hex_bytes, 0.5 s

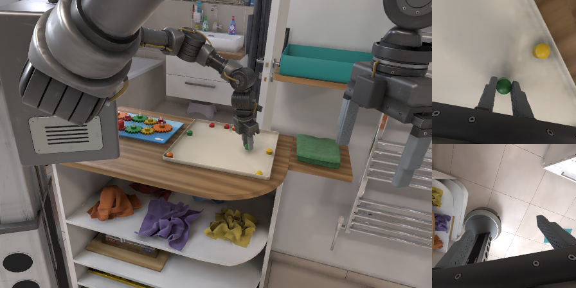R 233 205 400, 0 100 0, 28 0 -96, 110. L 170 586 1170, 21 97 13, 52 0 -85, 25. Base. Camera 619, 3 45 89, 100 -6 0

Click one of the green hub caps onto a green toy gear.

8008008008008008000005494CB55681E7F1758E47800800800
